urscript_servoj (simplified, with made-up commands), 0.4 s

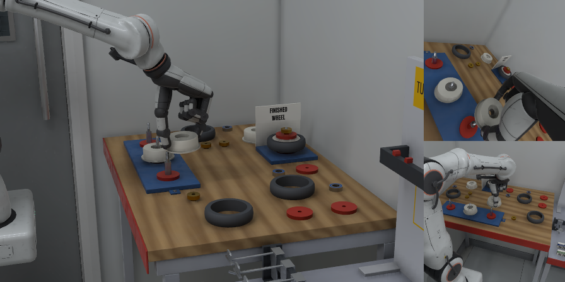R joints 18 -7 117 20 54 -76, 549 -49 113, 0 0 -100, 91 41 0, 46, tips 22 19 177, 21 109 173, 9 64 89, -15 60 80, -31 60 72. Torso joints 383. Base. Camera 219 -1579 590, 24 92 -30, 97 -26 -2
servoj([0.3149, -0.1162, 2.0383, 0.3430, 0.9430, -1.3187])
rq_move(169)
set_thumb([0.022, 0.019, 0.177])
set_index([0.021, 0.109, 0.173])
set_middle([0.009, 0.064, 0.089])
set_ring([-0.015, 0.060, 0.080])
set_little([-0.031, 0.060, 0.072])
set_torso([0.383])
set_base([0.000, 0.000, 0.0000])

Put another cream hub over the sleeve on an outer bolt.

servoj([0.2940, -0.1235, 2.0314, 0.2594, 0.9723, -1.2565])
rq_move(197)
set_thumb([0.022, 0.034, 0.175])
set_index([0.023, 0.096, 0.171])
set_ring([-0.015, 0.060, 0.079])
